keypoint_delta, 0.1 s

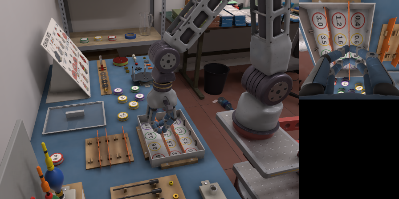R 34 519 637, -2 100 -2, -97 -3 -25, 0, tips 19 -5 145, 18 6 146, -18 6 146, -18 -5 145. Camera 583, 0 54 84, 100 0 0

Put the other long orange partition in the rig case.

R500503500t500530479i500458466m500459466r500540468
